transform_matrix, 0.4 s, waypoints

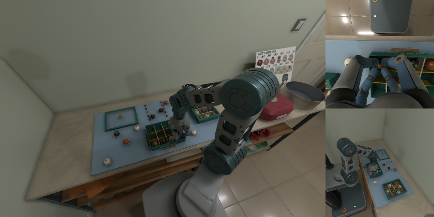R 378 -68 56, -6 -7 -100, 69 72 -9, 16, tips 0 -17 157, 18 0 157, 0 18 156, -19 0 157. Base. Camera 17 140 705, 66 -20 -73, -29 -96 0
matrix: -0.721 0.690 -0.064 0.378 0.693 0.718 -0.066 -0.068 0.000 -0.092 -0.996 0.056; gripper: 0.016; thumb: 0.000 -0.017 0.157; index: 0.018 0.000 0.157; middle: 0.000 0.018 0.156; ring: -0.019 0.000 0.157
base: 0.000 0.000 0.000

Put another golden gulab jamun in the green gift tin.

matrix: -0.721 0.690 -0.064 0.375 0.693 0.718 -0.066 -0.068 0.000 -0.092 -0.996 0.056; gripper: 0.010; thumb: 0.000 -0.014 0.156; index: 0.014 0.000 0.156; middle: 0.000 0.015 0.155; ring: -0.015 0.000 0.156
